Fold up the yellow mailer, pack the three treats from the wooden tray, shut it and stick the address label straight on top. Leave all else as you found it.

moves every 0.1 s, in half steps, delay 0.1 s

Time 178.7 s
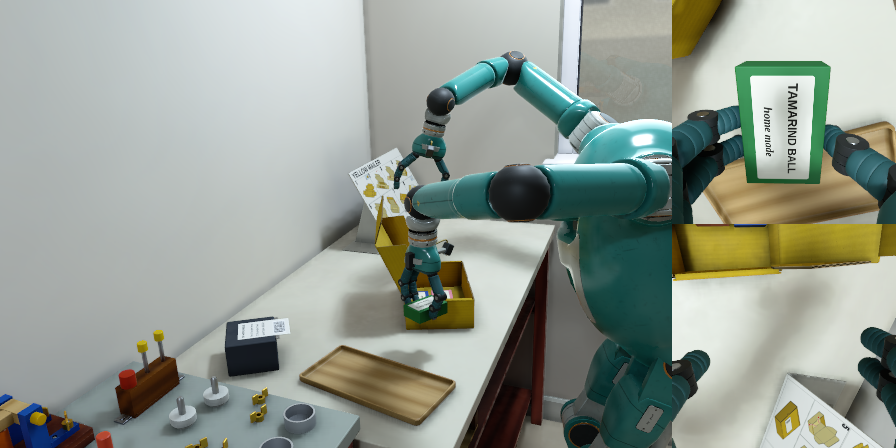C518 R549606645474597502404474508106t500438646i512561647m488561647e622535688 L541647545499600500549500413047t500532645i512467646m488468647e568567478

L578498566500542498500
L551500586500548498500
L522500600500550498500e465506591
L505500610500548498500e468506603
L497498613500540500500e475510606
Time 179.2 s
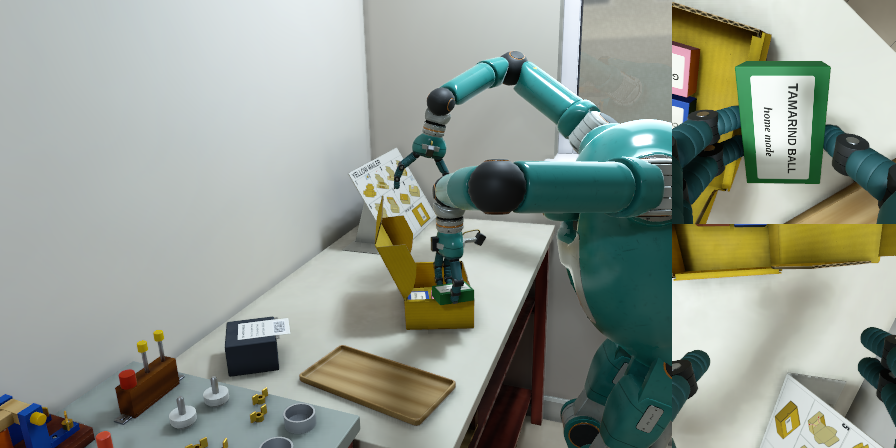C518 R549606645474597502404474508106t500438646i512561647m488561647e622535688 L556647565500600500510500400047t500532645i512467646m488468647e562568491

L493500611500530500500e481514606
L485510608500516500500e489518603
L476522602e496526601
L471536591502502502500e503534590
L472550573e506540576
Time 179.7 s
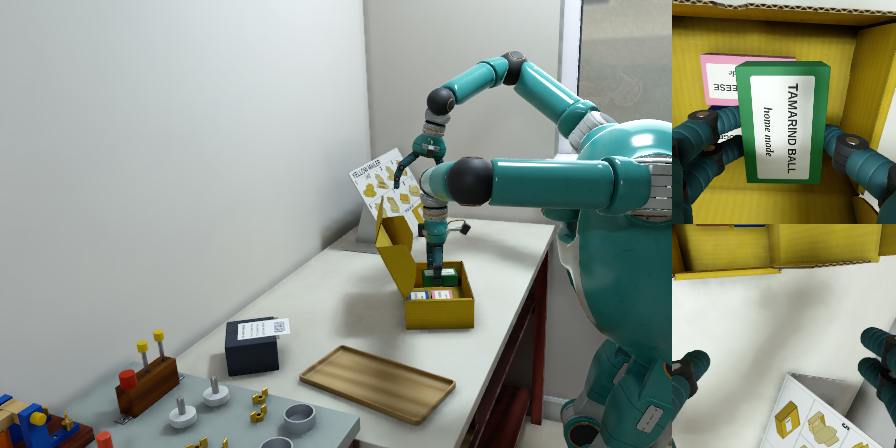C518 R549606645474597502404474508106t500438646i512561647m488561647e622535688 L552650594501600499491499400047t500532645i512467646m488468647e558572520

L481552542
L491548517
L496542502
L498538500
L498524498
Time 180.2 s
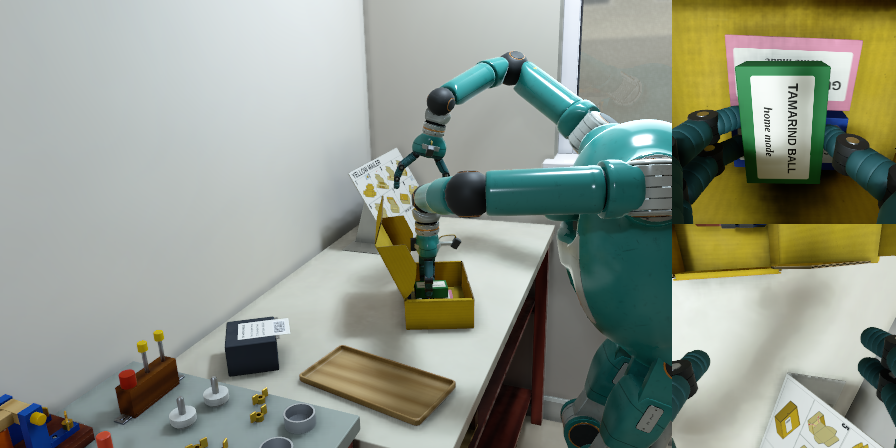C518 R549606644474597502404474508106t500438646i512561647m488561647e622535688 L549663603501600500491500400047t500532645i512467646m488468647e559582532

hold
L502504498
hold
L500500500
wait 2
L500500500
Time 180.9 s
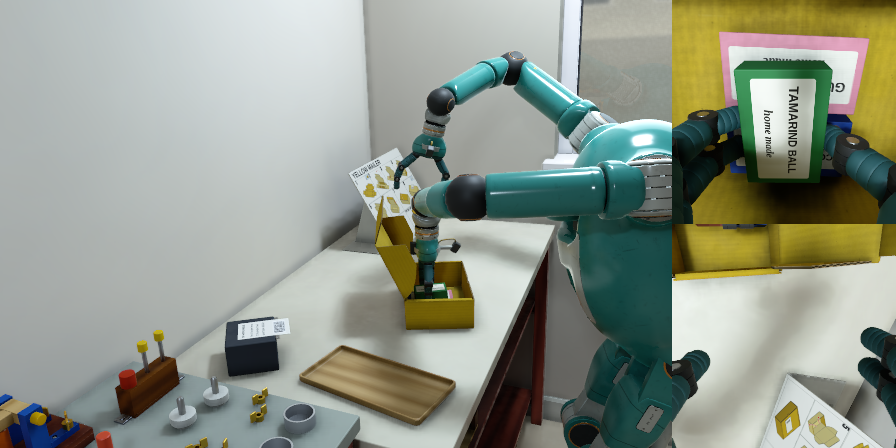C518 R549606645474597502404474508106t500438646i512561647m488561647e622535688 L549664603500600501491501400047t500532645i512467646m488468647e559583532

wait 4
Rm500499500 Li500507499
Rt500509500i500491500m500491500 Lt500496499i500503499m500504499
Rt500511500i500489500m500488500 Lt500501500i500499500m500499500
Rt500510500i500489500m500488500 Lt500502500i500498500m500498500
Rt500506500i500489499m500488498 Lt500503500i500497500m500497500
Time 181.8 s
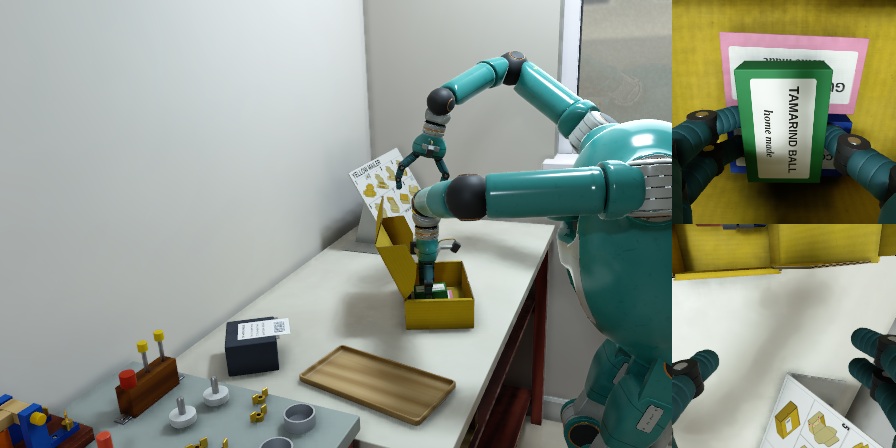C518 R549606645474597502404474508089t500447646i512552647m488552647e622535688 L549664603500600500491501400050t500534645i512466646m488467647e559583532

Rt500504500i500489494m500489494 Lt500503500i500496500m500496500
Rt500505500i500495499m500494498 Lt500505500i500495500m500495500
Rt500507497i500496495m500497496 Li500497500
Rt500506495i500499499m500500499 Lm500497500
Rt500503500i500493497m500494497
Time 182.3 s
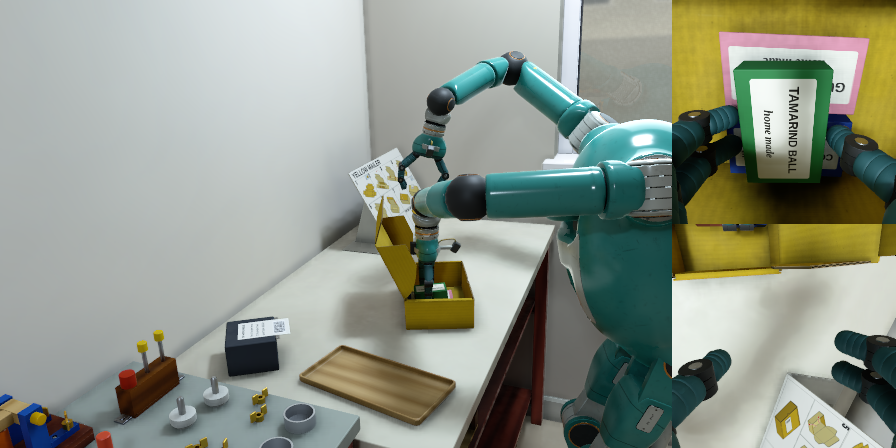C518 R549606645474597502404474508069t500455644i512541643m488540642e622535688 L549664603500600500491500400060t500539645i512461646m488462647e559583532

Rt500502498i500499499m500500499
R491492489t500507499i500496500m500496500 L500490500
R477478470502500502500t500513497i500494500m500494500 L502472500
R464464451502500504500t500501500i500501500m500499500 L504454496
R453456438t500496498i500504499m500503500 L509444487
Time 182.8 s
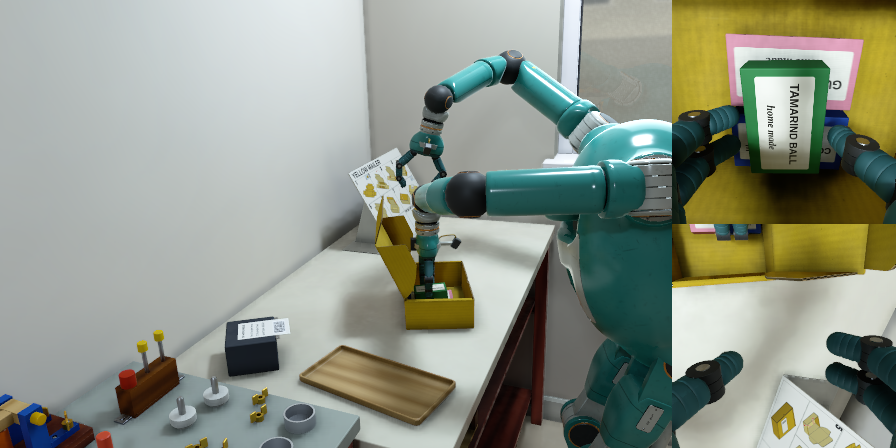C518 R546603641473596503404473508053t500465641i512535642m488535641e620534686 L549660603500600500491500400061t500540645i512461646m488461646e559582531

R448456432500500504500m500505500 L524442474502500500500
R446462428e452482434 L541446456506500500500
R446472424498502504500i500501500e452486428 L543458436512500499500
R443480422498502504500 L531476417516500497500
R441490421496500504500 L514490406518500497500
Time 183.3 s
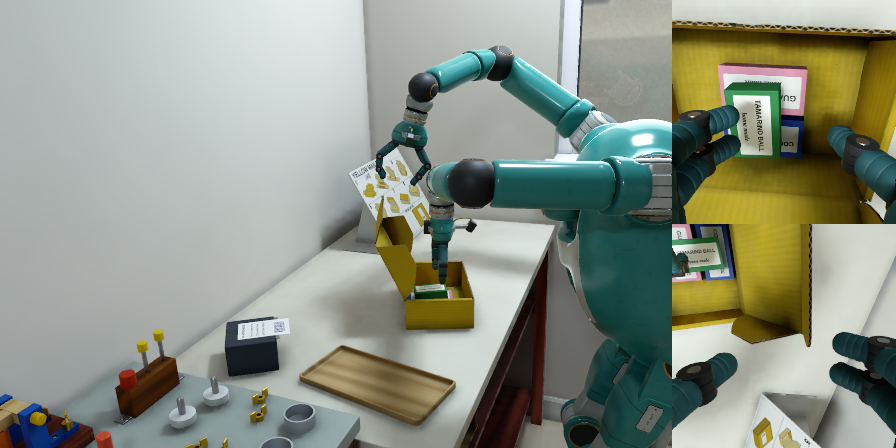C518 R532593622470595503405470509063t500459640i512540641m488539641e607530670 L557647591500600507491507401061t500540645i512461646m488461646e558573517

R439500423494500504500 L498498402516500497500e518496376
R439502423492500503500 L484500403514500497500e528494381
R441502423490500503500 L480502401514500497500
R441504423490500503500 L468502408516500499500
R444510424488500501500e461536423 L453508420520500498500
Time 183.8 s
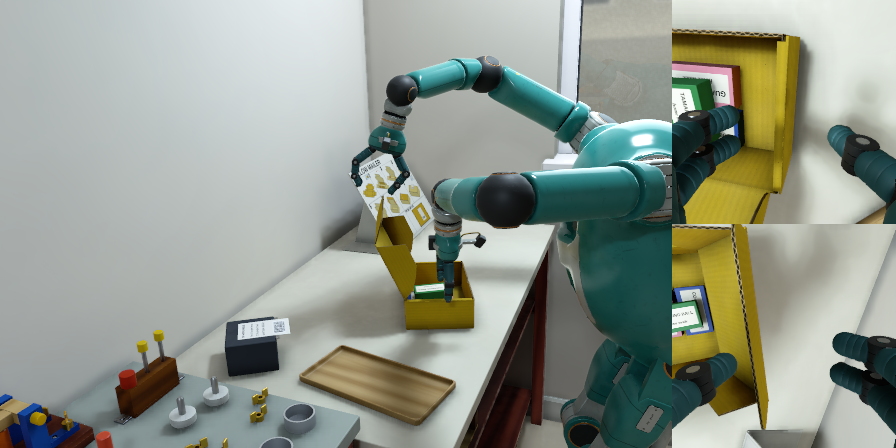C518 R515592600468595498406469511063t500459640i512540641m488539641e594535650 L555646566502598522491522403061t500540645i512461646m488461646e564572484

R448512434488500499500e468538426 L441512445518500499500
R457508447490500501500e477534442 L442514473514500499500
R473510468494500500500e487526465 L459514493508500499500
R489502487496500502500e495508486 L482506499
hold
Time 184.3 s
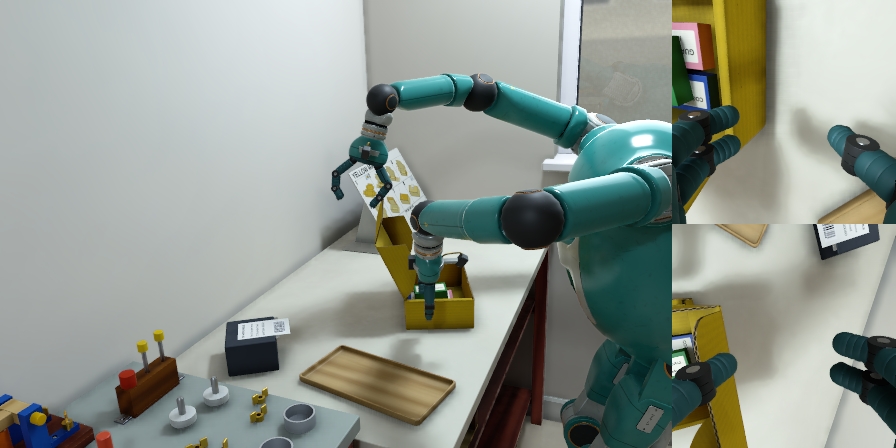C518 R505595586469594490405470513063t500459640i512540641m488539641e586544633 L542649556503594534492534406061t500540645i512461646m488461646e571576470

hold
hold
hold
hold
R500498502
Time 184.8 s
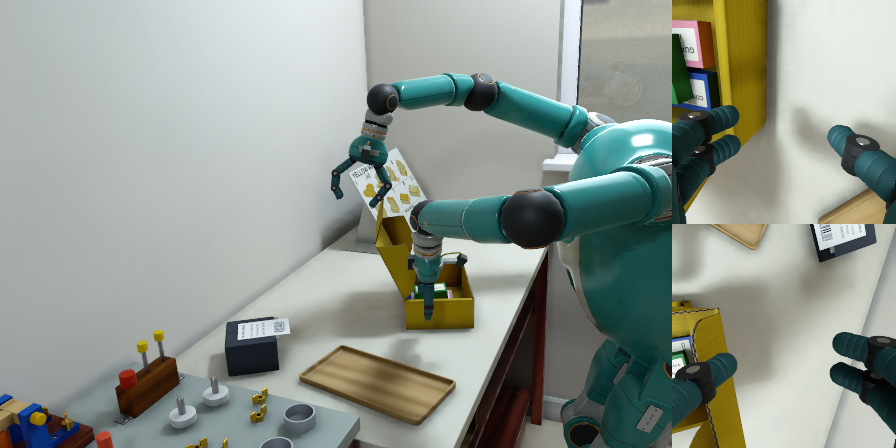C518 R505594586468594489406469513063t500459640i512540641m488539641e586544633 L542649556503594534492534406061t500540645i512461646m488461646e571576471

hold
hold
L500502502t500501500i500499500m500499500
L500510506t500509500i500491500m500491500
L503518508t500516500i500485500m500485500
L503524508t500514500i500486500
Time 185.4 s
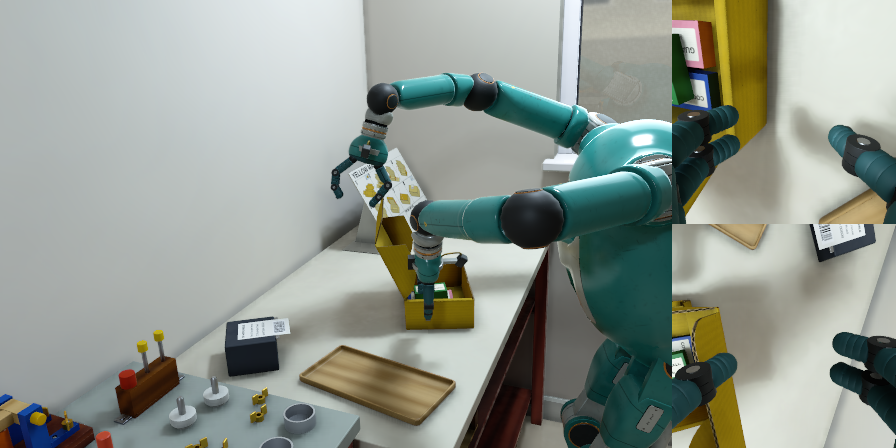C518 R505594586468594489406469513063t500459640i512540641m488539641e586544633 L542650557503594534492534406065t500542645i512460646m488459647e570576471

L502524506500498500500
L502522504
L500518502
L500518500m500499500
R500504500 L500516498
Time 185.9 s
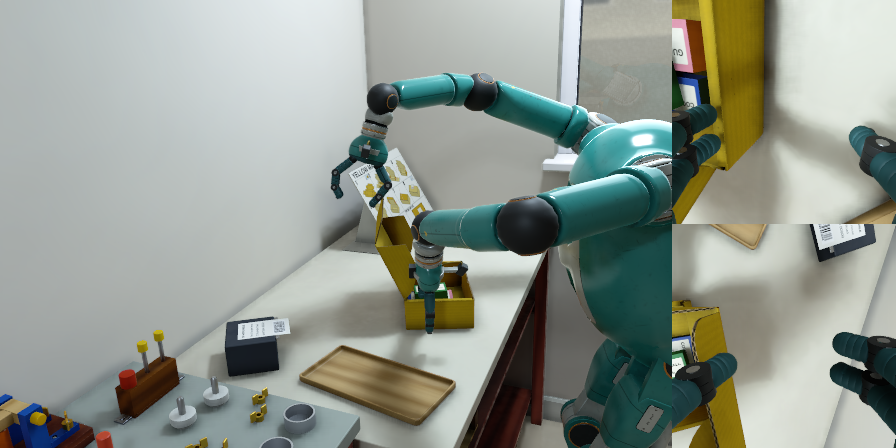C518 R505594586468594489406469513063t500459640i512540641m488539641e586544633 L543656558503594534492534406091t500555645i512446646m488447647e569579473

R500528498 L500516498
R504548496500498500500 L500516498
R528542496 L500520498
R556518495 L500524498i500502501
R574502494500500498500e526456542 L500528496m500503501
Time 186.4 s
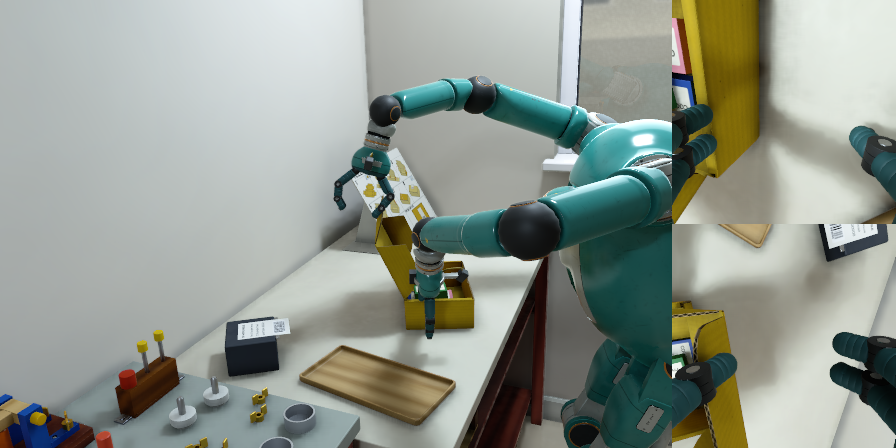C518 R507602585468594489406469512063t500459640i512540641m488539641e586545637 L543658558503593536492536407095t500555645i512443646m488444646e570581472

R580502493500498494500e527458534 L500532496i500505502
R580502493499498492500e527462532 Li500507502m500505501
R578502494 L502528500i500509503m500508502
R574508494500500494500 Li500511503m500509502
R570508494500498494500 Li500512503m500511502
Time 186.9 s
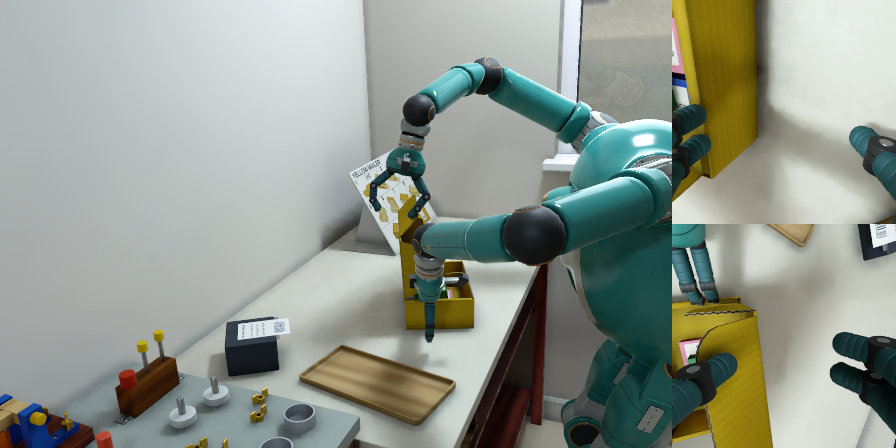C518 R529603583472595489404473512063t500460640i512540641m488539641e592535646 L543659557503592540492540409098t500555645i512439645m488440645e571583470

R566522495500498494500 Li500514503m500512502
R562532495500500494500e515484511 Li500515503m500513502
R558542495500500494500t500499501 Li500515503
R552546496500498494500 Li500516503m500514502
R546550496500498494500 Li500516503m500514502
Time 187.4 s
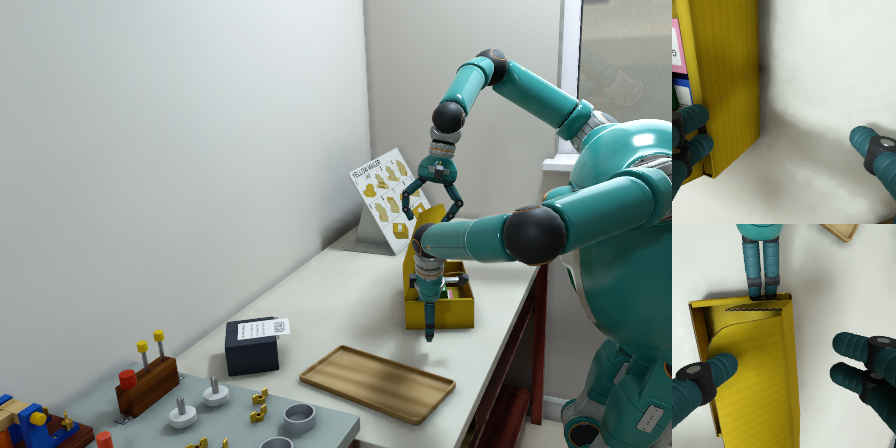C518 R547610582476596489403477511063t500460640i512540641m488539641e597531650 L543659558503592540492540409096t500556645i512441645m488442646e571582470

R540546497500500496500 Li500517503
R536548497498500496500t500499500 Li500517503m500515502
R532550497498500496500e493506493 Li500518503
R520550498500498496500 Li500518503m500515502
R508550497500498496500t500499500 Li500518503m500515502
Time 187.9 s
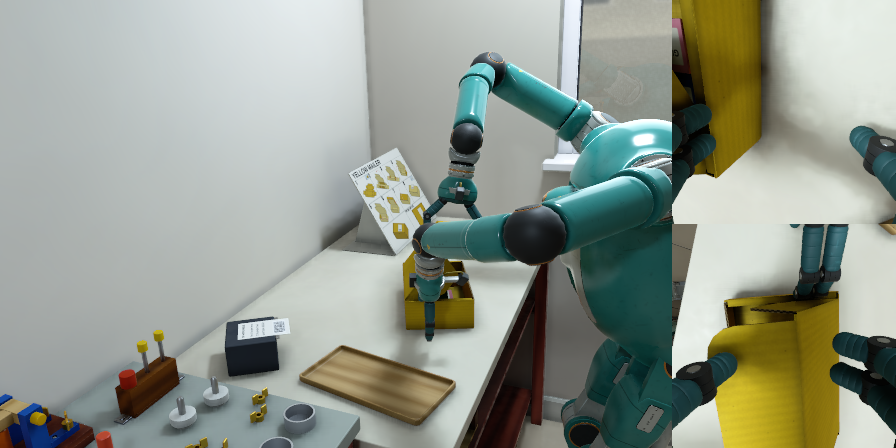C518 R559623581480597487402482511063t500459640i512540641m488539641e595533650 L543659558503592540492540409095t500556645i512443646m488444646e571583470

R498548498500500496500 Li500519503m500516502
R490546501500500496500
R482540501500498494500 Li500519502
R476534502499498490500t500502500 Li500519502m500516501
R472526504499498486500t500503500 Li500520502
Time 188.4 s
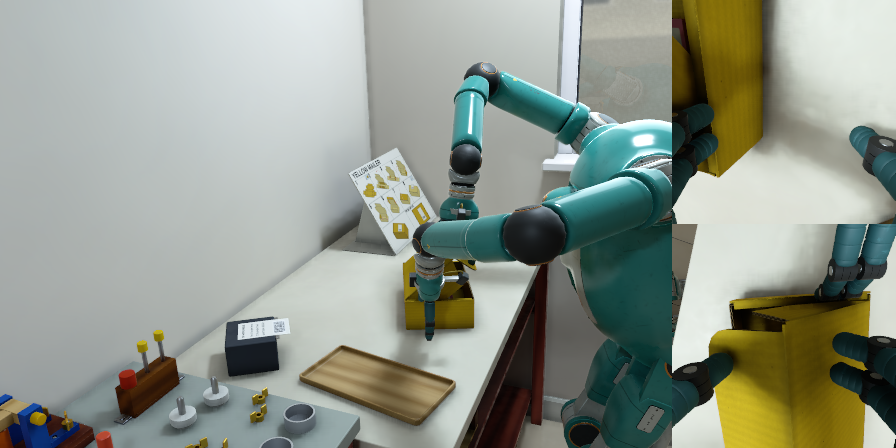C518 R559635581485598487401486510066t500456640i512540641m488539641e590540648 L543659558503591540492540409094t500556645i512444647m488445647e571583470

R470524504499498486500t500504500
R478526502500500496500t500506500
R492526501501502510500e501492484
R502526500502504524500t500507499 Li500520501
R508524499502504530500t500507499 Li500521501
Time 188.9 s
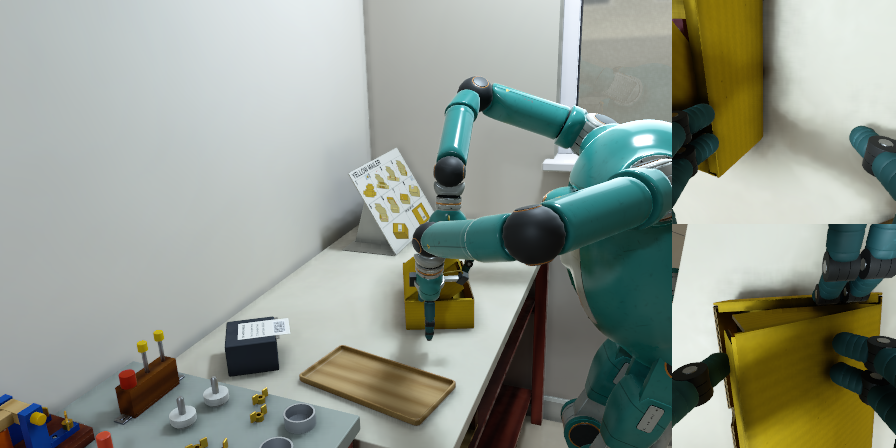C518 R556642581491599487401492510066t500456640i512540641m488539641e587547648 L543659558503591540492540409093t500556645i512444647m488445647e571582470

R506518500 Lm500516500
R498506500501500508500
Rt500505500
hold
Lm500514500
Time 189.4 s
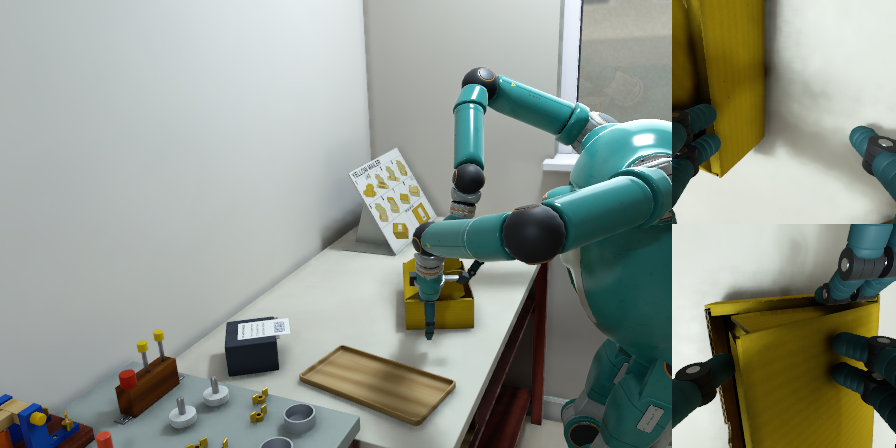C518 R557645581477597488403479511064t500460639i512540641m488540641e588541643 L543658559503591540492540409092t500556645i512446647m488447647e571582470

R492502501
Rt500503500
R498508500500502506500m500498500
R504516500501504516500 Lm500513501
R514516499501502516500e505480469
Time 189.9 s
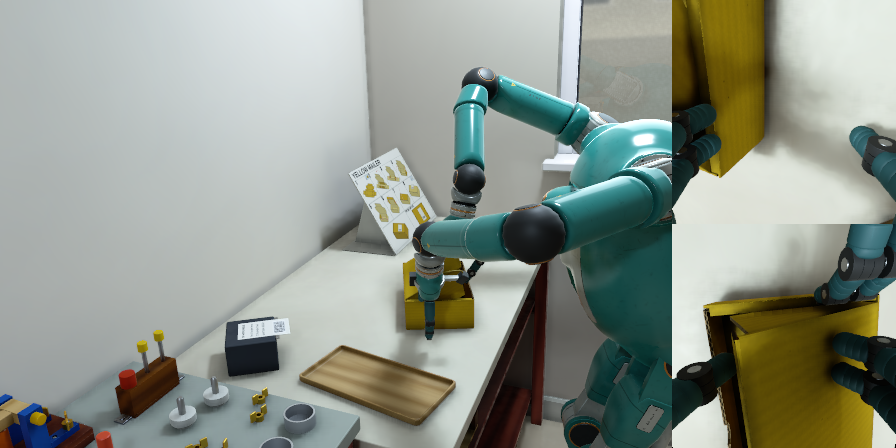C518 R557645581476596488403477511063t500460640i512540641m488540641e588541642 L543658559503592540492540409092t500556645i512446647m488447646e571582470

R524508498t500502500
R524504496500500494500 Lm500512501
R518506499499498482500m500495499
R510512499498496470500t500502500m500493499
R504516500496494456500m500492499
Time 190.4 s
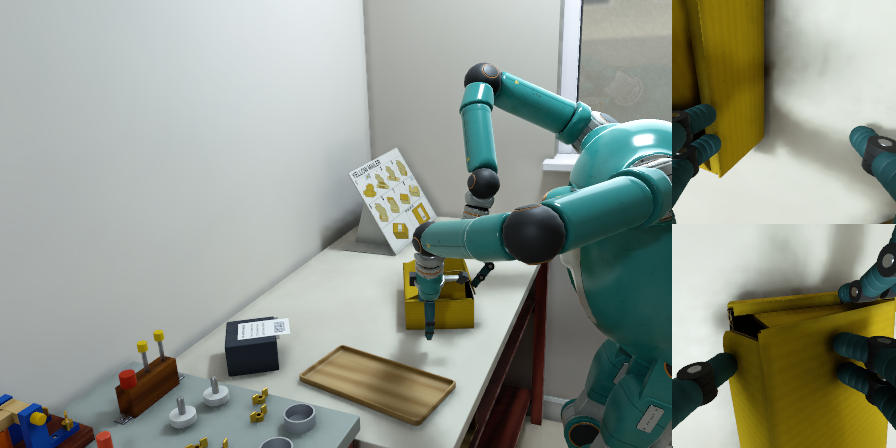C518 R563647581474596489404475511065t500460640i512540641m488544641e589539639 L543658559503592540492540409092t500556645i512445646m488447646e571582470

R498518498496494448500m500492500
R496520498496494448500t500499500m500493500 Lm500511501
R498516498495494462500m500494500
R500508498497496482500t500498500m500496500 Li500521501
R502508500m500498501 Lm500511502
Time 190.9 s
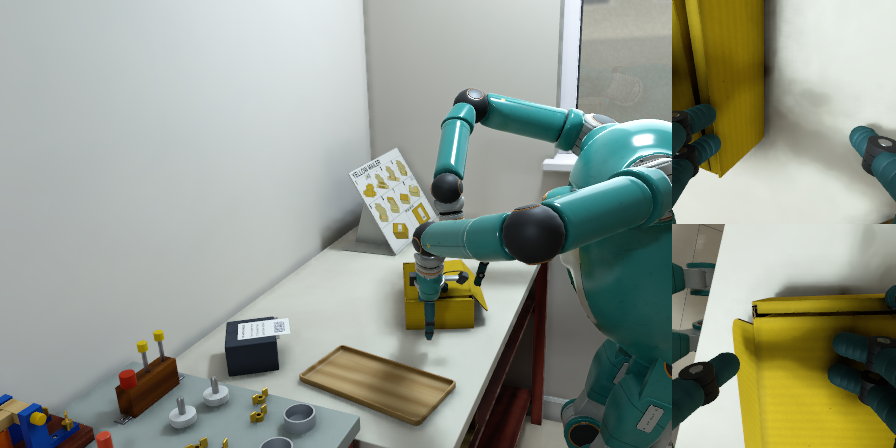C518 R564651580513598485401514507061t500461640i512540641m488537640e584556647 L543658559503592540492540409092t500556645i512445646m488447646e571582470

hold
Rm500500502 Lm500510502
R502500502501502508500
R506486501502504526500m500501502
R506472501503504536500
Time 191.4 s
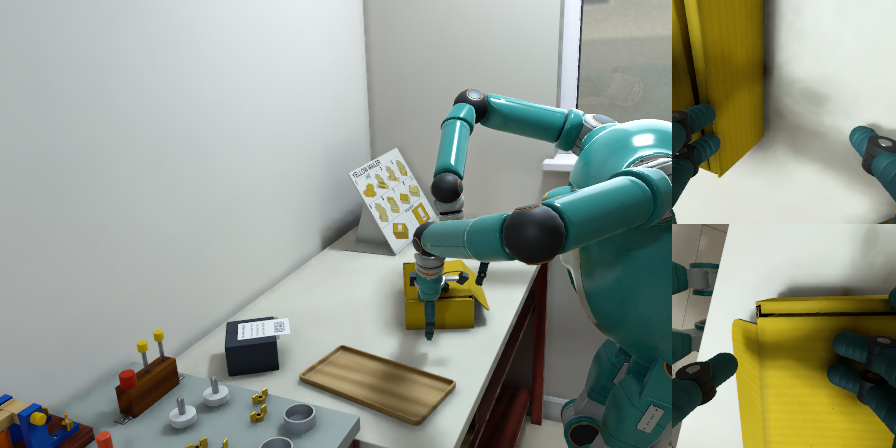C518 R565650580509599485401510507062t500460640i512540641m488537641e584555647 L543658558503591540492540409093t500556645i512445647m488446647e571582470

R506464501503504534500m500501501e532416475
R504460502502504526500e532426477
R500456500501504516500m500501500e529442488 Lm500510501
R496454500501502510500
R494448502501500508500m500501499 Li500522500
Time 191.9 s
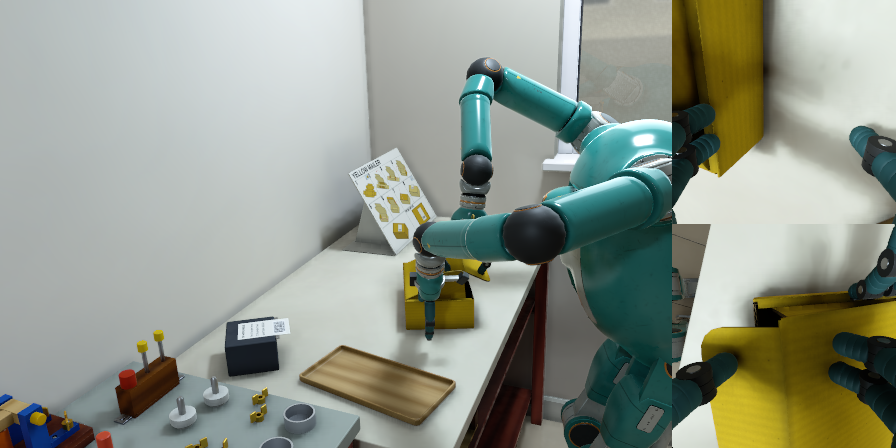C518 R566639581483598488402485511063t500460640i512540641m488539642e591536643 L543658558502592540492540409093t500555645i512445647m488446647e571582470

R496446502500500506500
R494446500500502504500 Li500523500
R492448501500500504500
R492450501500500502500 Lm500509501
R494466500
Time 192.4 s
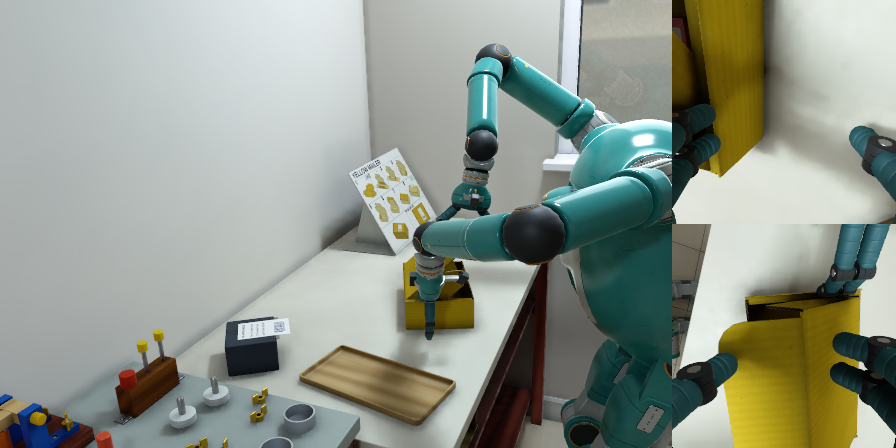C518 R565625581478597488403479511063t500460640i512540641m488539641e598528647 L543658559502592540492540409092t500555645i512445646m488447646e571582470

R494486500
Lm500508502
Li500523501
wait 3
R494504500
R494506500 Li500524500
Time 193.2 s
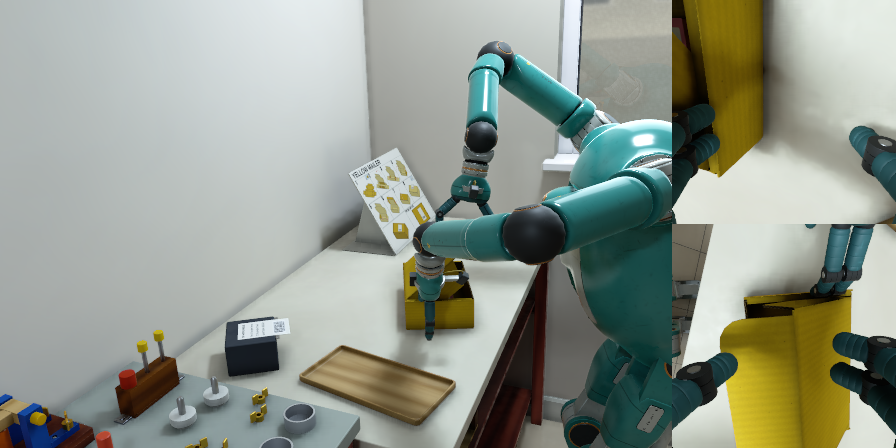C518 R565621581478597488403479511063t500460640i512540641m488539641e599526648 L543658558502592540492540409093t500555645i512445646m488446647e571582470

hold
Li500525500
hold
R494504500
R486518501500502500500e495502492 Lm500508501
R482532503
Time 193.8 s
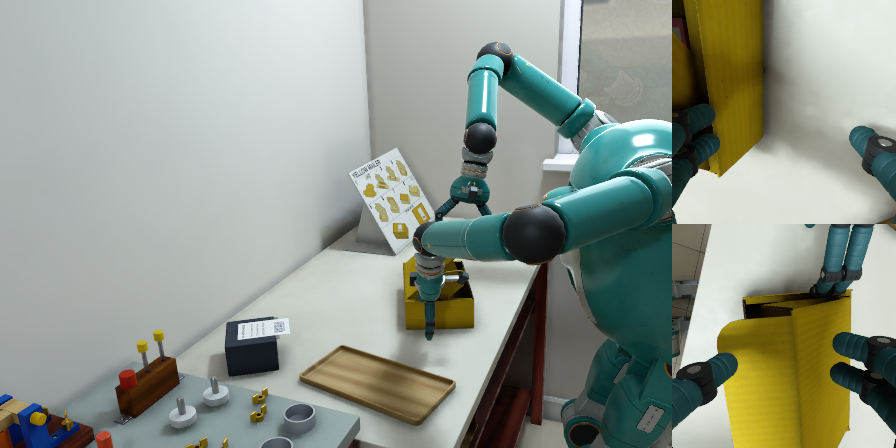C518 R564622581478597488403479511063t500460640i512540641m488539641e599527648 L543658558502592540492540409092t500555645i512445646m488446647e571582470

R490538501500500498500
R502540500500500496500 Li500525500
R510540497500500494500
R512540499500500494500
R508540499500500496500
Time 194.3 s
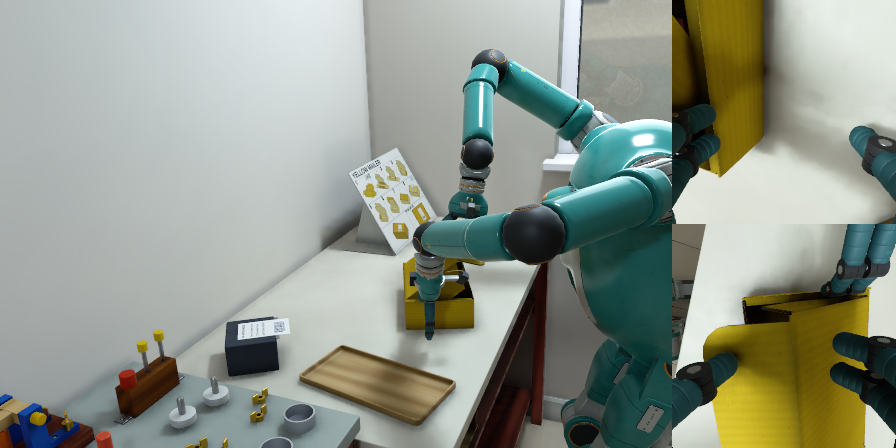C518 R564632581481597488402482512063t500460640i512540641m488539641e595531645 L543658559502592540492540409092t500555645i512445646m488447646e571582470

R504542500500498496500e487516487 Lm500507501
R494536500t500499500 Li500526501m500507502
R482528501500500498500
R470518502500500496500 Lm500506502
R460506503500500494500t500501500
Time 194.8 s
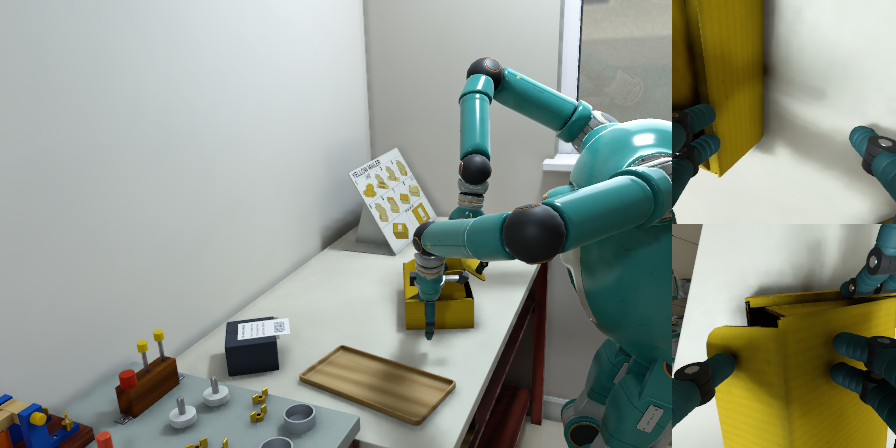C518 R564641581484598488402485511065t500458640i512540641m488539641e592536643 L543658558502592540492540409092t500555645i512445647m488446647e571582471

R458504505499500490500
R464508505499498486500t500504500
R472514504499498488500 Li500527500
R480518502500500496500t500506500 Lm500506501
R492522501501502510500t500507499
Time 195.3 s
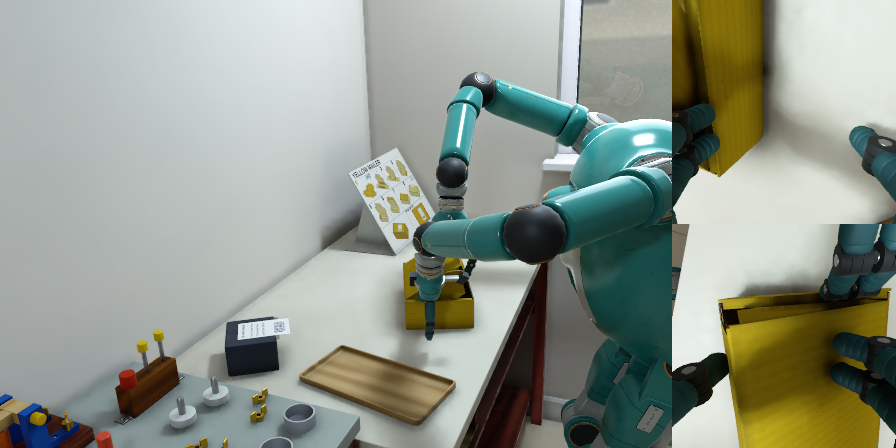C518 R557642582493599487401495510068t500455640i512540641m488539641e588545646 L543658558502592540492540409093t500555645i512445647m488446647e571582470

R500524500502502522500t500508499e507470469
R504522500502502524500t500508499e511462459
R504522500502504522500t500508499e510466453 Li500527500
R502522500502504522500t500508499
R502520500502502520500
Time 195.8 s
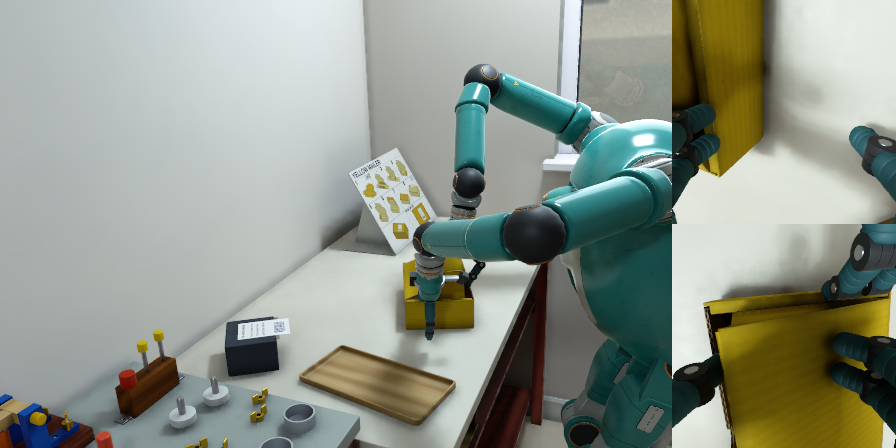C518 R558648582476596489403477512065t500458639i512540641m488540641e589539639 L543658558502592540492540409092t500555645i512445647m488446647e571582470

R500512498499502512500 Li500528500
R496506500t500507500
R494504500500500502500t500506500 Lm500505501
Rm500498500
hold
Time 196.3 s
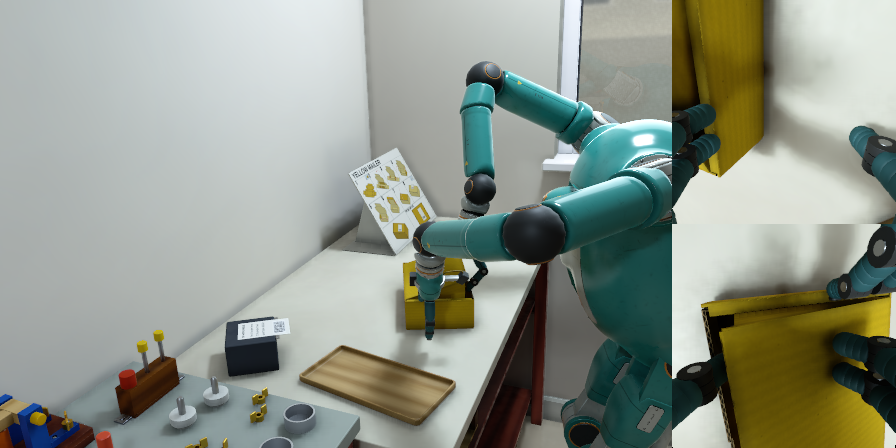C518 R559650582469594489405470513064t500460640i512540641m488541641e589537634 L543658559502592540492540409092t500555645i512445647m488446647e571582470

R494500500t500505500e503494494
R504498498m500497500 Li500528499
R512498497500500498500
R518500499500500496500t500504500
R518500499499500492500t500503500
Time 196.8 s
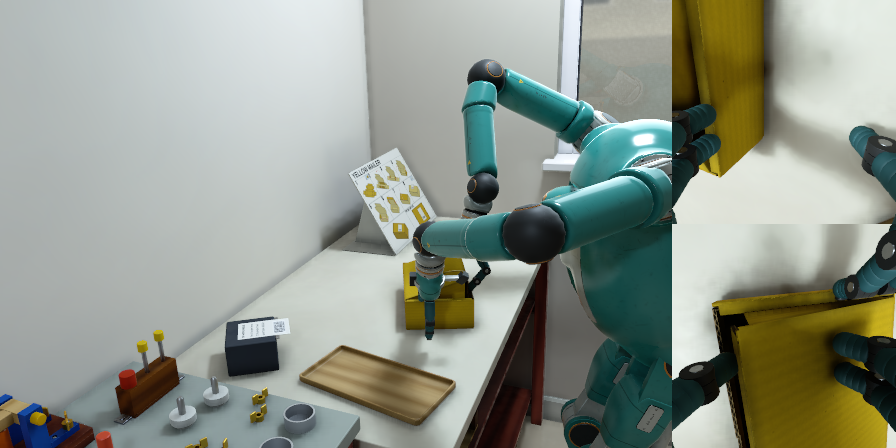C518 R561649582469595490405470512063t500461640i512540641m488543641e590536633 L543658559502592540492540409092t500555645i512446646m488447647e571582470

R516506499499498482500m500494499 Lm500504500
R512512497498496472500t500498500m500492499 Lm500503500
R508516497497496462500t500496500m500491499 Lm500503501
R504518500496494454500t500496500m500491500 Li500528500
R500520500494494452500t500497500m500493500
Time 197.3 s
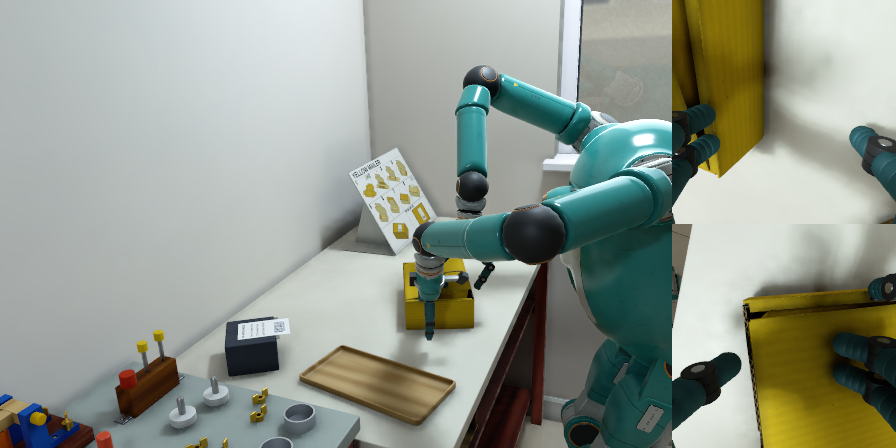C518 R564651581490599488401492511062t500461640i512540641m488540640e588540638 L543659559503592540492540409092t500556645i512445646m488446646e571582471

R498518500495494458500 Li500529500
R500512500496496474500
hold
Rm500500501
Rm500501502
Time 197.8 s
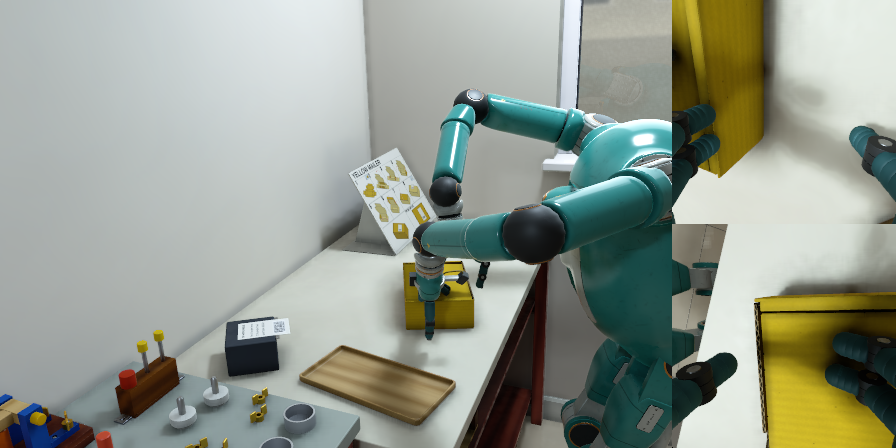C518 R565653581513598485401515507061t500459640i512540641m488536639e584555646 L543658559503592540492540409092t500555645i512445646m488446646e571582470

R502502500m500502502 L499526492t500495500i500519501m500507501
R500478500 L499496492486500499500t500488500i500517500m500513500
R499452506m500503502 L499462490i500514500e495464508
R497438530502498502500m500502500 L497420488490502501500t500492500i500511500m500512500
R499444558504494506500 L496400480496500502500t500496500i500512500m500512500
R499462580505492510500e535464559 L488420477500490504500t500496500i500512500m500512500
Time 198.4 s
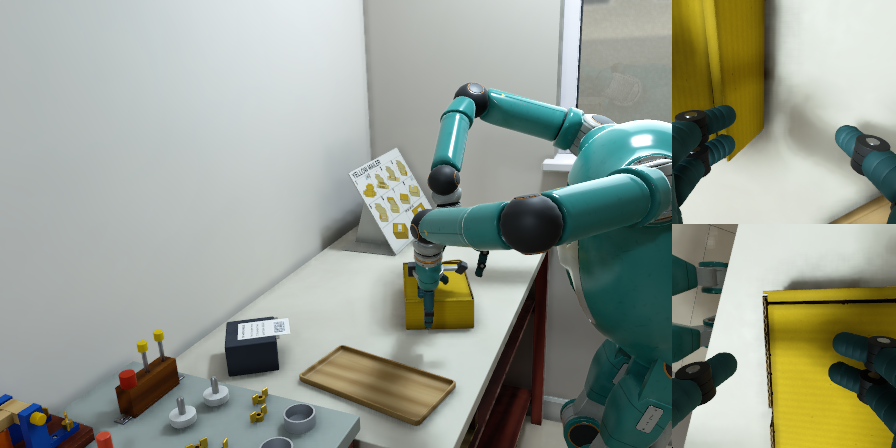C518 R565644583514598485401515507063t500459640i512540641m488539642e586550650 L542650556503594535492535407068t500544645i512459646m488458646e571576470

R496480593505492510500e538472565 L472446478506476505500t500495500i500512500m500512500
R494490599505492510500e540480567 L453472488511464509500t500489500i500512500m500512500
R494494599505492510500e542488567 L444490497515456515500t500488500i500505500m500510500
R494496599505490512500e546490566 L442498501517452517500t500488500i500505500m500505500
R494498599505490512500e547494562 L442500503517452517500t500488500i500503500m500504500
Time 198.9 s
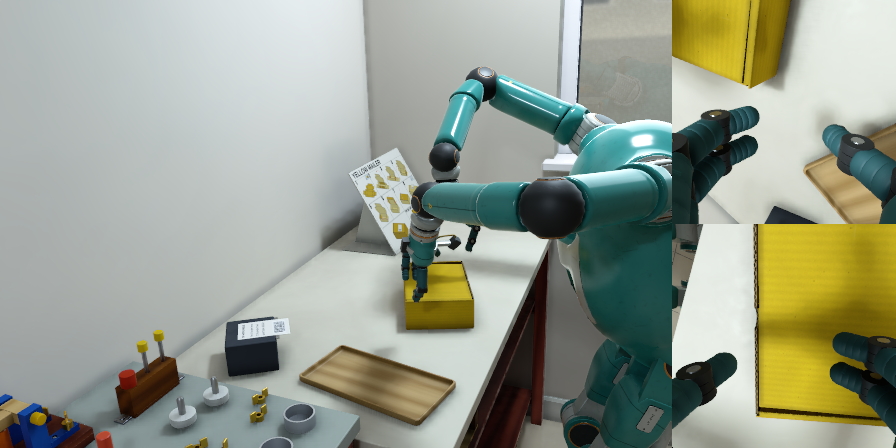C518 R563637607505599490400505500063t500459640i512540641m488539641e597542668 L533636552486590540511542410041t500534645i512476647m488475647e576570464

R496500599507492509500e547500560 L442502503515452515500t500495499i500507499m500505499
R494498601507492509500e551500558 L440500505515450515500t500497500i500502500m500501500
R494502601507492509500e551506556 L438508505515450515500t500495499i500503499m500503499
R494498599505492512500e557504553 L436502505515450517500t500488497i500507498m500508498
R496502599505490512500 L436504505515450517500t500498500i500501500m500501500
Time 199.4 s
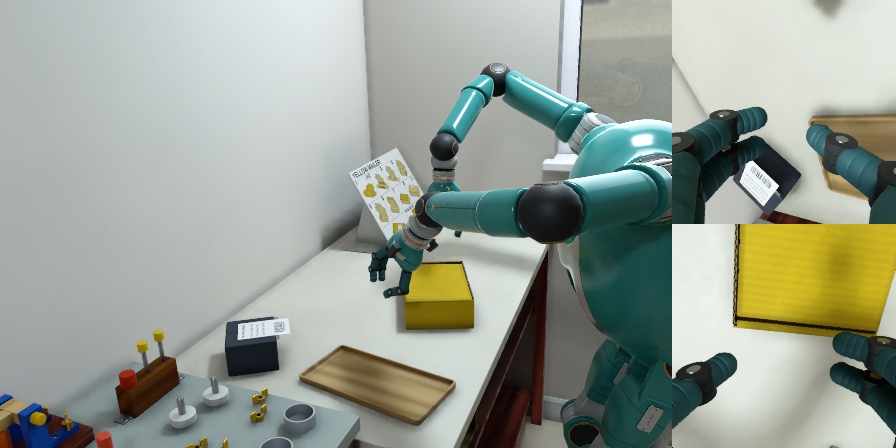C518 R562636634495600494401495491063t500459640i512540641m488539641e611542684 L516636554455580539541558429026t500524645i512480646m488480646e575572465

R496502595505492512500 L434504505516450519500t500502501i500497501m500497501
R497504579505494508500 L434510505515450517500
R497502558504496506500 L434512505515450517500
R499502530 L434518505515450517500
L436522505515450517500e471550563
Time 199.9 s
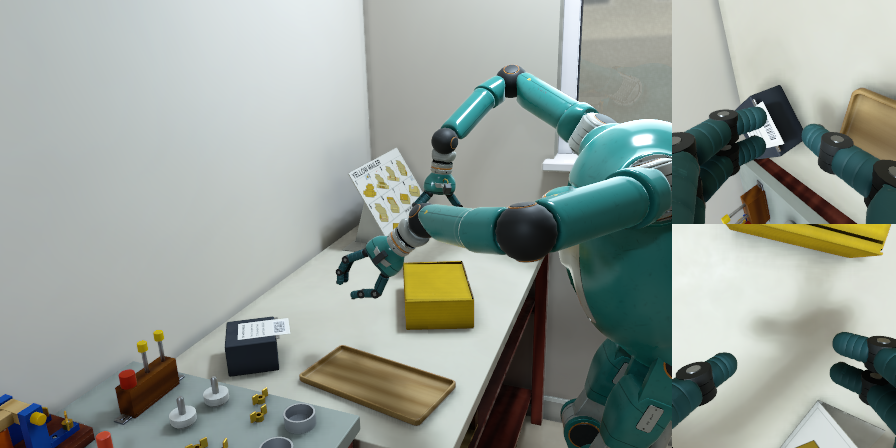C518 R561636656487599497402486484063t500459640i512540641m488539641e624545696 L497637555429567522556573462024t500522645i512480646m488480646e568583474

L438526507516450519500e474550570
L440528507516452519500
L444528507515454517500
L452524504513460513500
L472514502507476509500
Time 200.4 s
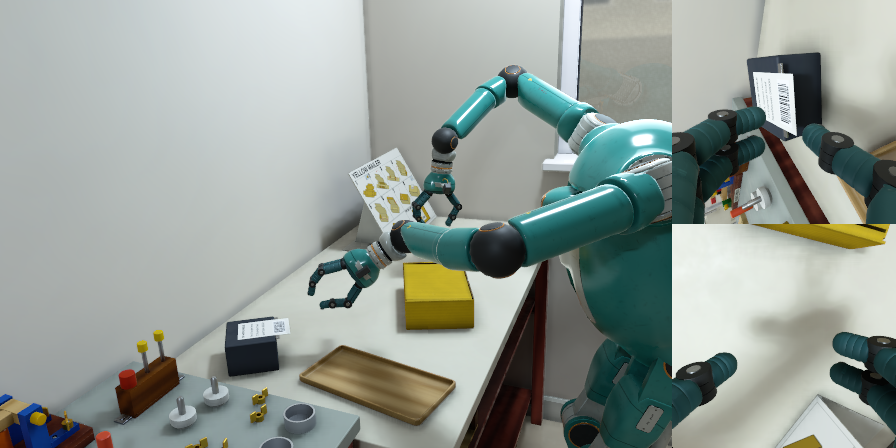C518 R561636657486599498402486484063t500459640i512540641m488539641e625545696 L480643556415553495553585499025t500522645i512479646m488479646e562597493

L492506501
hold
hold
hold
hold
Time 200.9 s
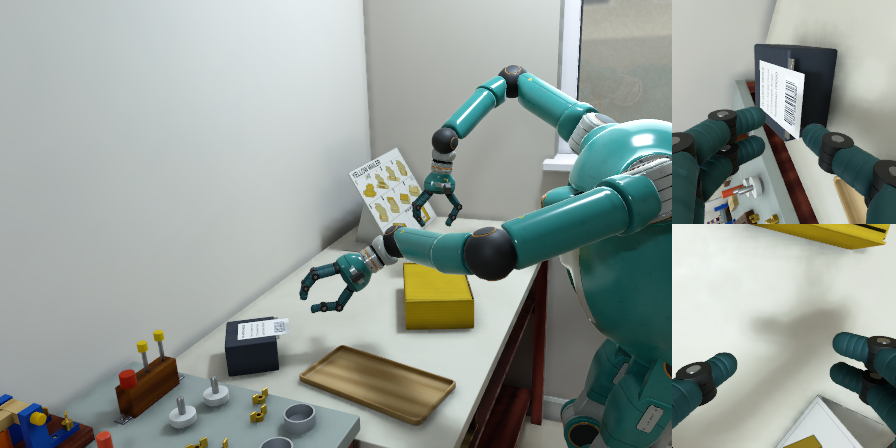C518 R561636657486599498402486484063t500459640i512540641m488539641e625545696 L477644556414550488549587507025t500522645i512479646m488479646e562600498

R502500500 L500502500
hold
L500502500
R500500500
L500502500
hold
L496512496
L487528493
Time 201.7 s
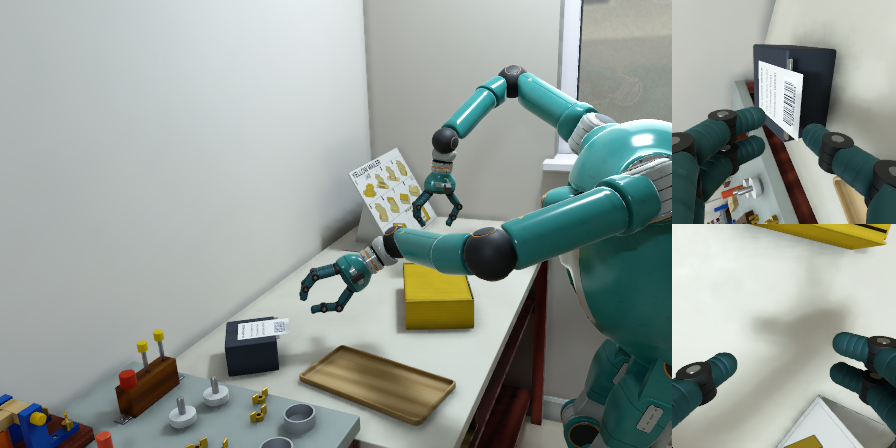C518 R561636657486599497402486484063t500459640i512540641m488539641e625545696 L477645556414550488549587507025t500522645i512479646m488479646e562600498

L479538490
L473538490500498500500
L469536489
L467530491e498506522
L467518493
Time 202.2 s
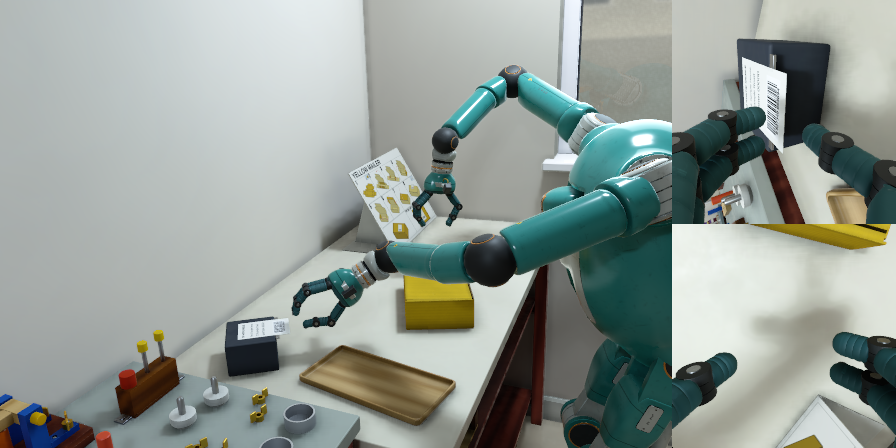C518 R561636657486599498402486484063t500459640i512540641m488539641e625545696 L471653554414550487549587507025t500522645i512479646m488479646e562605502

L470506497
L474504496
L476500496
L484500497
hold
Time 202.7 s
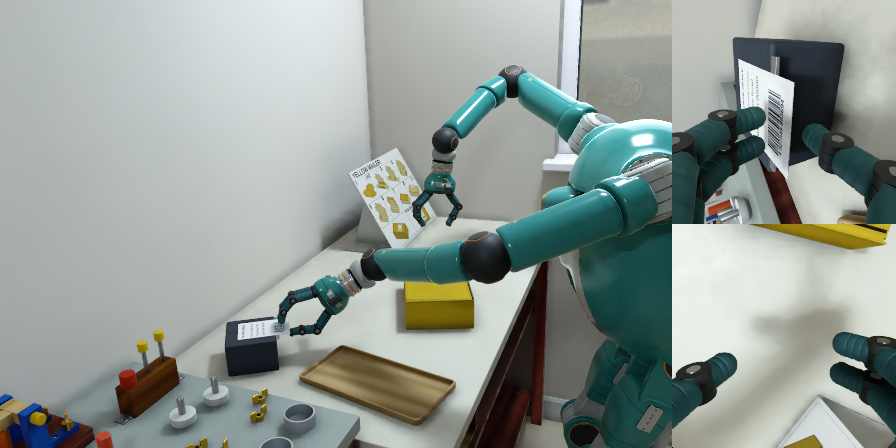C518 R561636657486599498402486484063t500459640i512540641m488539641e625545696 L463656552414550487549587507025t500522645i512479646m488479646e562605507

hold
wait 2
L500498500t500496500i500505500m500505500
L498498500
Lt500496500m500505500
L500498500t500496500i500505500m500505500
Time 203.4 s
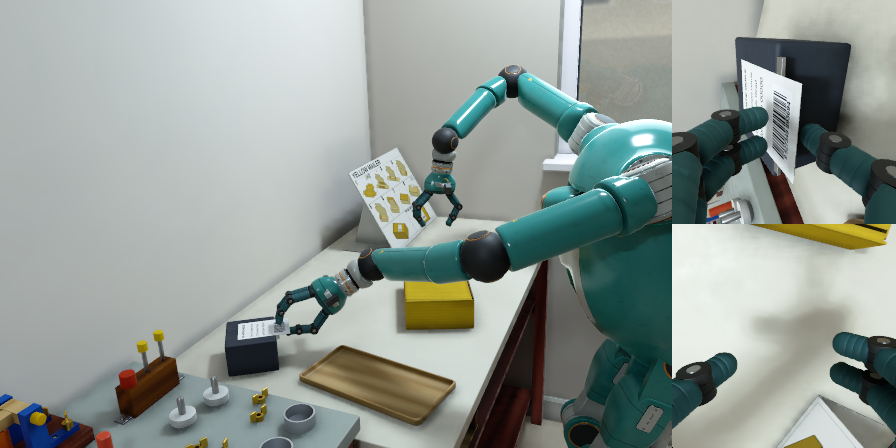C518 R561636657486599497402486484063t500459640i512540641m488539641e625545696 L462656552414550487549587507020t500519645i512482647m488482647e561605507

Lt500496500i500505500m500505500
L500496500t500496500i500505500m500505500
Lt500496500i500505500m500505500
L498498500t500496500i500505500m500505500
Lt500496500i500505500m500505500
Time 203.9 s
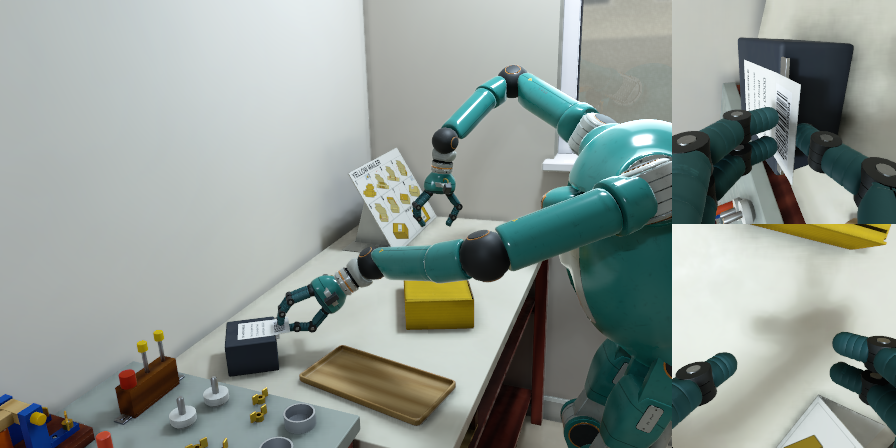C518 R561636657486599497402486484063t500459640i512540641m488539641e625545696 L462655552414550487549587507007t500514645i512489647m488489647e561605507

L500498500t500496500i500505500m500505500
Lt500496500i500504500m500504500
L500496500t500495500i500501500
L506484501t500498499i500503499m500503499
L510470501t500494497i500506497m500506497
